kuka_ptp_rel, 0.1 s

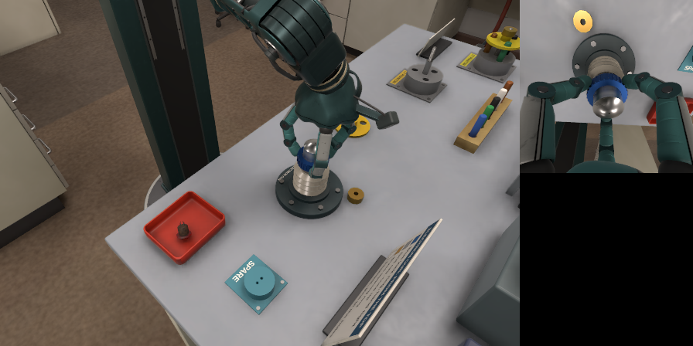R joints 11 33 61 36 -93 93, 557 -38 95, -2 -8 -100, -20 -98 8, 47, tips 0 -31 152, 28 16 152, -28 16 152. Torso joints 836. Base. Camera 831 -360 516, -53 40 -74, 62 79 -2

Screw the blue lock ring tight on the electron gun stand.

PTP_REL {A1 -0.54, A2 -1.85, A3 3.20, A4 -2.75, A5 5.06, A6 10.42}
GRIP(32.2)
